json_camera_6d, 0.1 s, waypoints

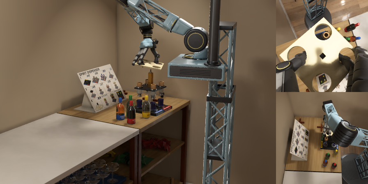R 80 -195 2856, 7 100 -5, -81 3 -58, 88, tips 0 -56 176, 30 107 171, 0 56 179, -30 114 166. Base. Camera 827, 1 -97 -24
{"arm": {"position": [0.080, -0.195, 2.856], "rotation": [0.577, -0.087, -0.812, -0.814, 0.029, -0.581], "gripper": 0.088, "thumb": [0.000, -0.056, 0.176], "index": [0.030, 0.107, 0.171], "middle": [0.000, 0.056, 0.179], "ring": [-0.030, 0.114, 0.166]}, "base": [0.000, 0.000, 0.000]}

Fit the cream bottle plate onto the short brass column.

{"arm": {"position": [0.091, -0.175, 2.843], "rotation": [0.210, -0.185, -0.960, -0.972, 0.069, -0.226], "gripper": 0.073, "thumb": [0.000, -0.025, 0.171], "index": [0.030, 0.101, 0.174], "middle": [0.000, 0.013, 0.169], "ring": [-0.030, 0.108, 0.170]}, "base": [0.000, 0.000, 0.000]}
